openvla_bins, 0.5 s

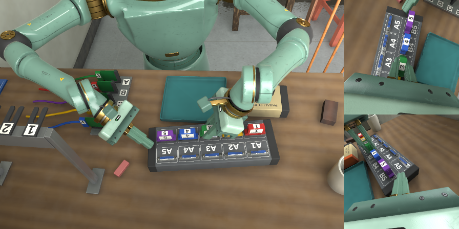R -64 79 756, 78 60 19, -48 76 -43, 0. L 94 44 738, -38 51 78, -3 -84 54, 14. Camera 724, -11 -54 -83

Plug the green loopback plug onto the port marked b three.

128 128 128 128 128 128 1 130 130 130 128 126 130 1
